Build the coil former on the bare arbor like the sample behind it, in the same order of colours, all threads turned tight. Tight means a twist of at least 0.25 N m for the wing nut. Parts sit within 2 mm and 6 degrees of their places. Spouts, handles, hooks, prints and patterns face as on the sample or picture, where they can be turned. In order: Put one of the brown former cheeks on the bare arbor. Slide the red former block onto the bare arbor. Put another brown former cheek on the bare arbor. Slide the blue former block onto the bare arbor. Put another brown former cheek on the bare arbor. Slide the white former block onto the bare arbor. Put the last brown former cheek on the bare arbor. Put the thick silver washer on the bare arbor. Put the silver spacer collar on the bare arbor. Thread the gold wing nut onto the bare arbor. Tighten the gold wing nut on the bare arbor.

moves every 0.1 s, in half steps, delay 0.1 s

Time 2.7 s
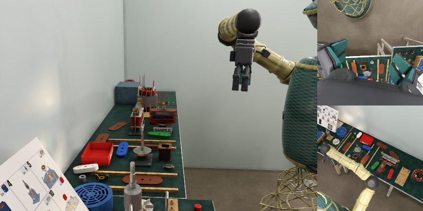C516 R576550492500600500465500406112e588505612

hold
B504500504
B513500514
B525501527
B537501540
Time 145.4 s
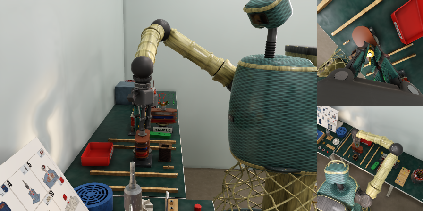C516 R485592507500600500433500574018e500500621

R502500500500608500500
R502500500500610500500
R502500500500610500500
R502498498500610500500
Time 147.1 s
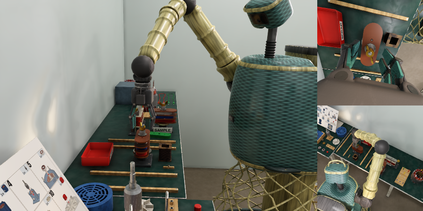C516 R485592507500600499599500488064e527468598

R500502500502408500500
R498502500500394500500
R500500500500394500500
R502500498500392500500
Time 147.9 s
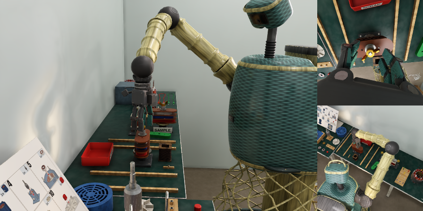C516 R485592506500600500542500591064e508487615

R500500500500394500500
R500502500500394500500
R502502498500392500500
R502500498502392500500
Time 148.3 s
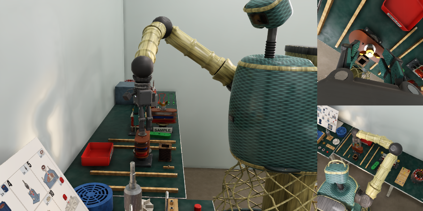C516 R485592507500600500462500592064e500499621

R500500500502392500500
R500502500500394500500
R500502498500394500500
R500500500500394500500
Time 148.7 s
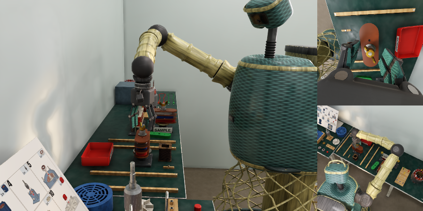C516 R485592507500600500403500525064e495509624

R500500500500396500500
R502500500500398500500e481546507
R502500498500396500500
R500502498500396500500
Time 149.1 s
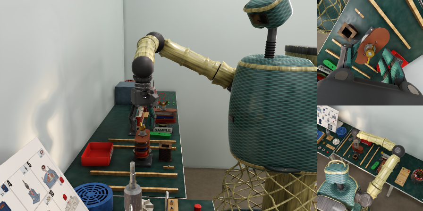C516 R485592507500600500414499449064e490519626

R500500500500398500500
R500500500502398500500
R500500500502398500500
R500500498500398500500
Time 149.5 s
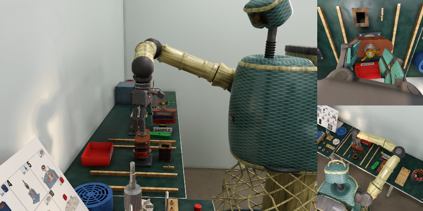C516 R485592507500600499476499403064e488526627

R500500498500398500500e488540502
R500500500500398500500
R500502500500398500500
R502500500500396500500
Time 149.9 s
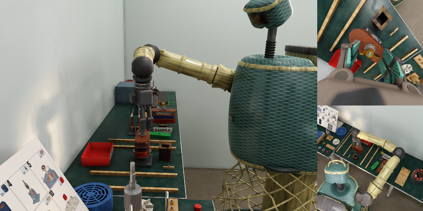C516 R485592507500600500542500409064e485534627

R502500500500396500500
R500500498500414500500
R500502498500454500500
hold
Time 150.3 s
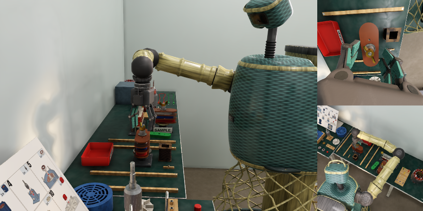C516 R485592507501600499595499470064e484539627

hold
R500498500500500502460
R500500500500500502460
R500500500500500500460
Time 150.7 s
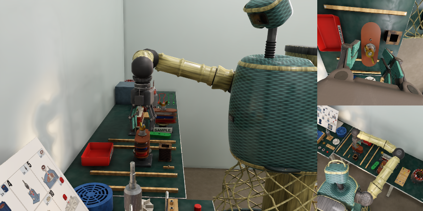C516 R485592506500600499597499476063e484539627

R502500500500500500464
hold
hold
hold
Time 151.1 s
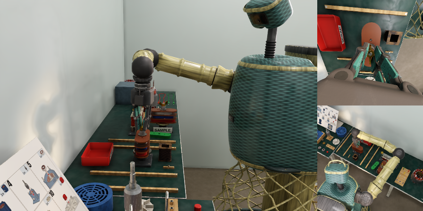C516 R485592507500600499597500476018e484539627

hold
R502500498500544498500e500498498
R502500498500590498500
R502500498500604500500
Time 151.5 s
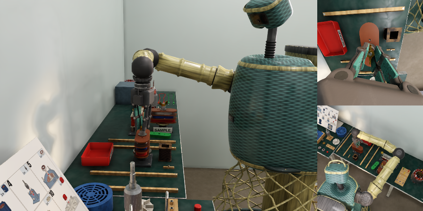C516 R485592507500600500589500455018e484539627

R502500498500604500500
R502500498500604500500
R502500498500606500500
R502500498498606500500e508474499
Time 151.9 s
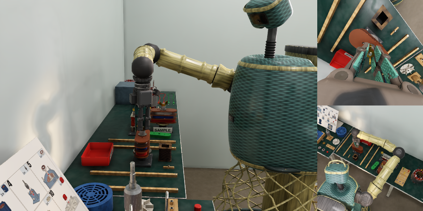C516 R485592507500600500531500405018e486532627

R502500498498604500500
R502500498498604500500
R500500498498606500500
R500500498500606500500
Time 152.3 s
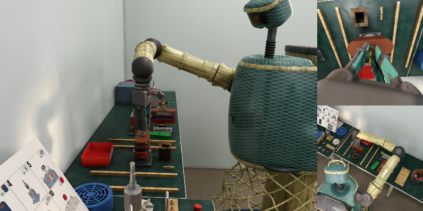C516 R485592507500600500463500407018e488526627

R500500498500604500500
R500500498500604500500e513468496
R500500498500604500500
R500500498500606500500
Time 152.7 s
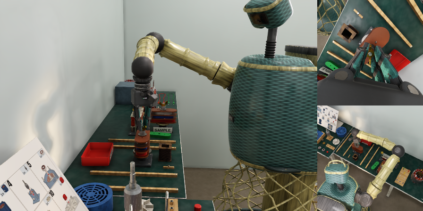C516 R485593507500600500404500471018e491518626

R500500498500604500500
R500500498500606500500
R500500498500608500500
R500498498500608500500
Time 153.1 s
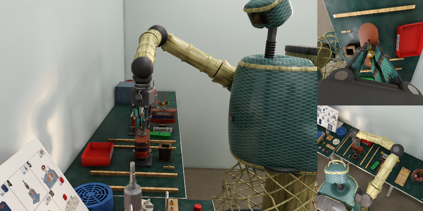C516 R485593507500600500413500549018e495509624

R500498498500610500500
R500498498500610502500
R498498498500610502500
R498498498500610500500
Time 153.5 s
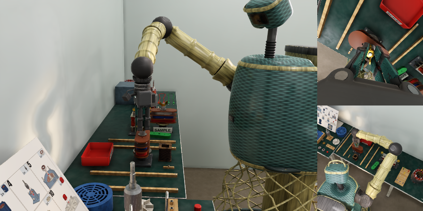C516 R485593507500600500477500597018e501498620

R498498498500610500500
R498498498500610502500
R500498498500610502500
R500498498500608500500
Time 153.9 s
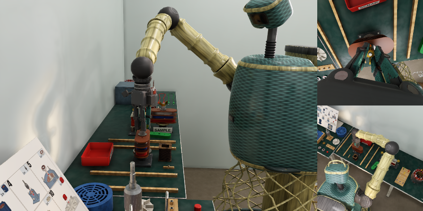C516 R485593506501600499557500582018e509486614

R500498498502608500500
R500498498502610500500
R500496498500610500500
R500496498500600500540
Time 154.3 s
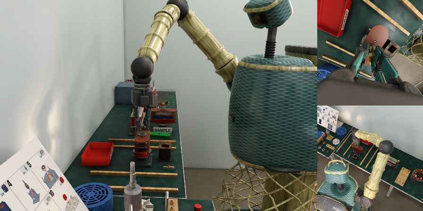C516 R485593506501600499599499513018e520475605

R500496498502570500540e551464453
R500494498502538500540e549468453
R500496500500516500533
hold
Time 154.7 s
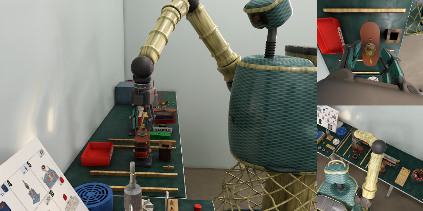C516 R485592506500600500595500468065e531467594

hold
hold
hold
R500500500
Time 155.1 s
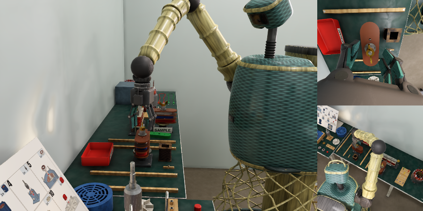C516 R485592506501600499595499467065e532466593

hold
hold
hold
R500500500500454502500
R500500500500408502500
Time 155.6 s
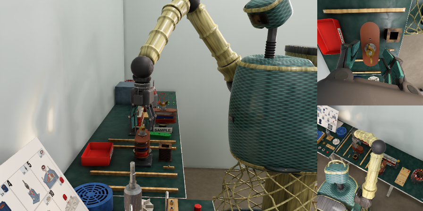C516 R485593506501600499595499468065e531466593

R498502502500392500500
R500502500502390500500
R502500498502390500500
R500500498500392500500
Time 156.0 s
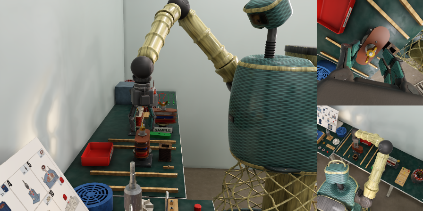C516 R485593506500600500591500542065e519475605

R498502500500392500500
R500502500500392500500
R502500500500390500500
R500500500500390500500
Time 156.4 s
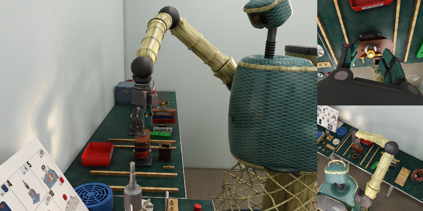C516 R485593506500600500530500595065e508487614

R500500500500392500500
R500502498500392500500
R500502498500390500500
R500500500502390500500
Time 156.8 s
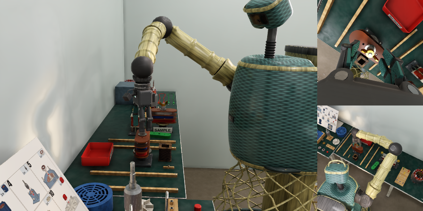C516 R484592506500600500459500591065e500499620

R500500500502394500500
R502500500500396500500
R502500500500396500500
R500500500500396500500
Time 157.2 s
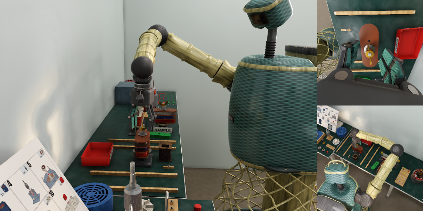C516 R485592506500600500403500522065e495509624

R500502498500396500500
R500502498500396500500
R500500500502396500500
R500500500502396500500
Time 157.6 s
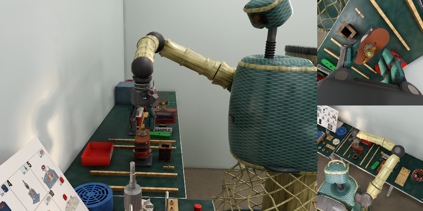C516 R484593506500600499416499446065e491518626

R500500500500396500500
R500500500500396500500
R500502500500396500500e486540502
R502500498500396500500
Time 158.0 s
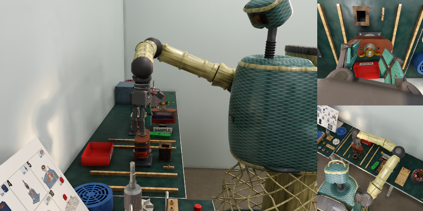C516 R484593507500600499479499402065e488526627

R500502500500396500500
R500500500500396500500
R500500500502396500460e490534497
R500500498502396502460
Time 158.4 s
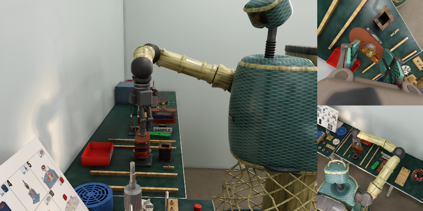C516 R484593506500600499555499417065e485533627

R500502498500408500460
R502500500500448500460
hold
hold
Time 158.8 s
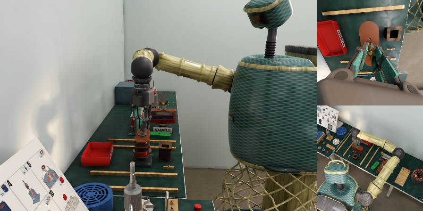C516 R484593506500600499593500464020e484538627

hold
hold
R500500502500544500500
R500500502500590500500
R500500502500606500500
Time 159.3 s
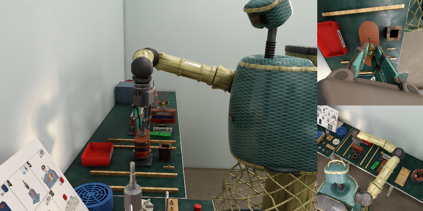C516 R484593506500600499589500454019e484537627

R502500502500606500500e508474501
R502500502500608500500
R504500501500608500500
R504500501500606500500
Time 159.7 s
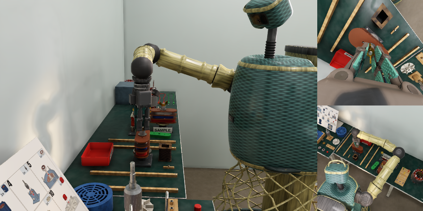C516 R484593506500600499529500404019e486531627

R504500499500606500500
R505500497500608500500
R505500497498608500500
R503500494498608500500e511468494
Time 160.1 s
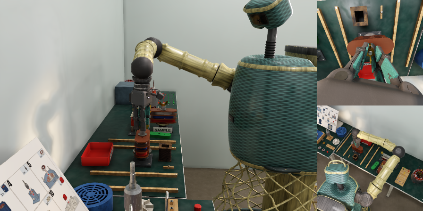C516 R484593507499600500453500412019e489523627

R503500494498604500500
R503500494498592500500
R501500492498580500500
R501500492498568500500
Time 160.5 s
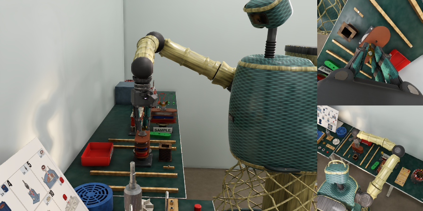C516 R484593507500600500406500467019e491516626

R501500492498558500500
R499500492498556500500
R499500492498556502500
R499500492498556502500
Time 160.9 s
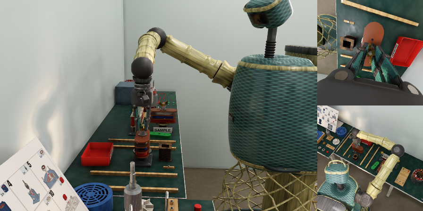C516 R485593507500600501401500511020e494511624

R497500492498554502500
R497500492498542502500
R497500492498530502500
R500500498500490500500
